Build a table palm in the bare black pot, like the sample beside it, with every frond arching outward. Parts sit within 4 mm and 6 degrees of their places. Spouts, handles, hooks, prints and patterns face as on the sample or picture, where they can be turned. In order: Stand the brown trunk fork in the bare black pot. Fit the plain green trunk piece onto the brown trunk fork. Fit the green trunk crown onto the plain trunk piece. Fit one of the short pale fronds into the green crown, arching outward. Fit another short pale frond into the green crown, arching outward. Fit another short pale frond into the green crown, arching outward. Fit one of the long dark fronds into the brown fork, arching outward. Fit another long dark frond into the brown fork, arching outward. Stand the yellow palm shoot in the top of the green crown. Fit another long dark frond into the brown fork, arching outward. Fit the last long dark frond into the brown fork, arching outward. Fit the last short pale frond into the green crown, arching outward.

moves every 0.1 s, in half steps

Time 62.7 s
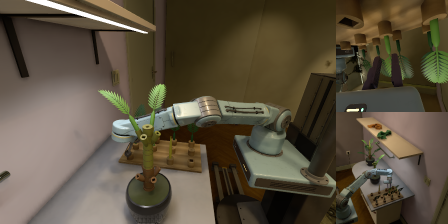C523 R477609423539561569412502548023e536555387

hold
hold
R506508509
R512516519502498499500
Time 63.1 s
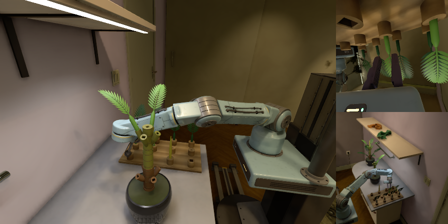C523 R478609423539562569412502548023e536555387

R517522526
R519524527
R517520526501500502500
R514516520
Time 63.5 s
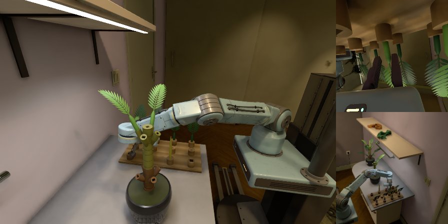C523 R481614429538561570412501547023e537552386

R511512513
R507510508
R504506505
hold
